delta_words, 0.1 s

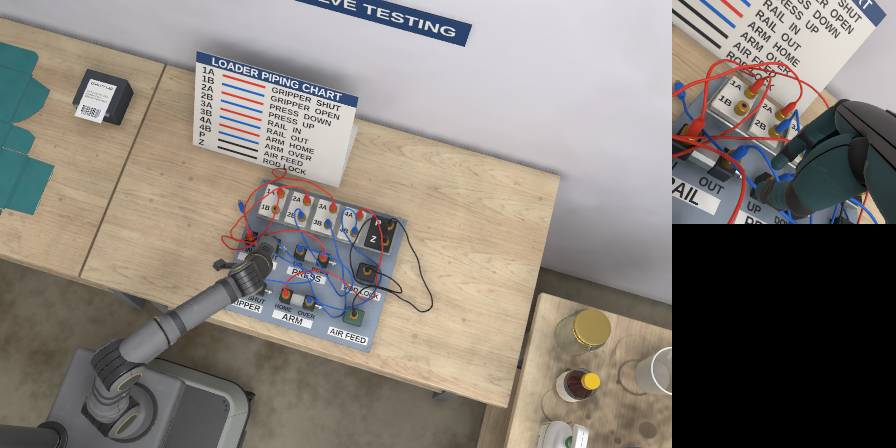R -143 1795 468, -7 100 3, 46 0 89, 7, tips 13 26 105, 13 53 106, 5 37 62. Base. Camera 1957, 2 96 29, 100 -2 0

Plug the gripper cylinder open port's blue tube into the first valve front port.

R right 27 down 32 away 12 cw 5 tipright 1 close 1t500501500i500500500m500500500 B500500500
